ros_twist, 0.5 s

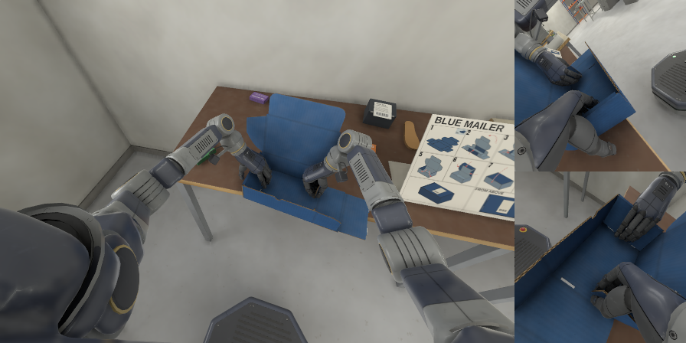R 550 -57 797, -13 -27 -96, 0 96 -27, 0, tips 20 39 123, 21 52 125, 4 47 123, -12 43 120, -28 49 109. L 537 175 802, 0 0 -100, 10 99 0, 77, tips 16 -3 126, 20 -97 127, 4 -93 125, -13 -92 121, -27 -94 107. Base. Camera 102 23 1437, 59 18 -78, 30 -96 0

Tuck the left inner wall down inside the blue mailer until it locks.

right_twist: {linear: {x: 0.000, y: 0.000, z: 0.000}, angular: {x: 0.00, y: 0.00, z: 0.00}}
right_gripper: {position: 0.000}
right_thumb: {thumb_x: 0.000, thumb_y: 0.000, thumb_z: 0.000}
right_index: {index_x: 0.000, index_y: 0.000, index_z: 0.000}
right_middle: {middle_x: 0.000, middle_y: 0.000, middle_z: 0.000}
right_ring: {ring_x: 0.000, ring_y: 0.000, ring_z: 0.000}
right_little: {little_x: 0.000, little_y: 0.000, little_z: 0.000}
left_twist: {linear: {x: 0.001, y: 0.012, z: -0.002}, angular: {x: 0.00, y: 0.00, z: 0.00}}
left_gripper: {position: 0.072}
left_thumb: {thumb_x: 0.000, thumb_y: -0.003, thumb_z: 0.000}
left_index: {index_x: 0.000, index_y: 0.003, index_z: -0.002}
left_middle: {middle_x: -0.001, middle_y: 0.003, middle_z: -0.001}
left_ring: {ring_x: 0.000, ring_y: 0.005, ring_z: 0.000}
left_little: {little_x: 0.000, little_y: 0.002, little_z: 0.002}
cmd_vel: {linear: {x: 0.000, y: 0.000}, angular: {z: 0.000}}
